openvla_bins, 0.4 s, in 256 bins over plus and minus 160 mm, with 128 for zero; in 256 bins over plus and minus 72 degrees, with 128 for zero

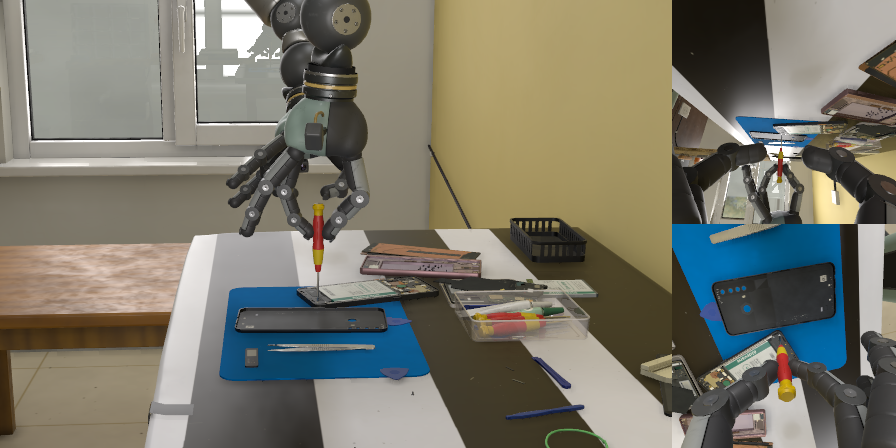R -20 2 1122, -8 96 25, -99 -10 5, 5, tips 0 -13 144, 23 78 145, 0 11 146, -23 78 145. L -36 -36 1350, 4 84 -54, 100 -1 5, 29, tips 0 25 129, 23 -102 129, 0 -22 131, -23 -103 129. Base. Camera 1051, 0 -97 -22

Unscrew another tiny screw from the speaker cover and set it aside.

128 128 129 128 42 109 0 128 128 128 128 128 128 128 128 128 128 128 128 128 128 128 128 128 128 59 128 128 128 128 128 128 128 128 128 128 128 128 128 128 128
